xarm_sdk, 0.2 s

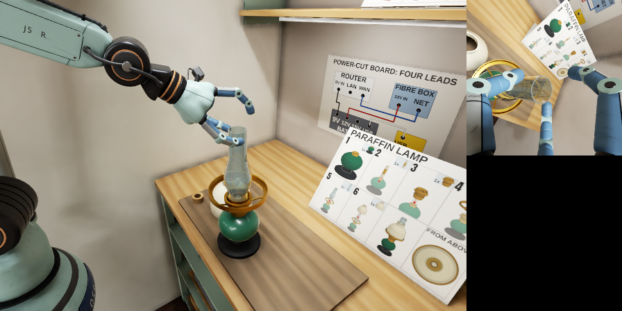R 472 -34 378, 78 -5 -62, 24 -89 38, 69, tips 0 -40 146, 40 23 147, -33 25 148. Camera 266 -525 613, 32 80 -50, 92 -39 -2
arm.set_servo_cartesian([472.4, -34.0, 378.5, 148.4, -43.1, 38.0])
arm.set_gripper_position(413)
arm.move_thumb(0.0, -40.3, 146.0)
arm.move_index(39.6, 22.9, 146.9)
arm.move_middle(-33.5, 24.5, 148.1)

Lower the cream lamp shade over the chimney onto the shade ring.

arm.set_servo_cartesian([469.0, -26.3, 407.5, 148.4, -43.1, 38.5])
arm.set_gripper_position(475)
arm.move_thumb(0.0, -47.0, 146.7)
arm.move_index(40.6, 23.9, 146.9)
arm.move_middle(-41.5, 24.5, 147.1)
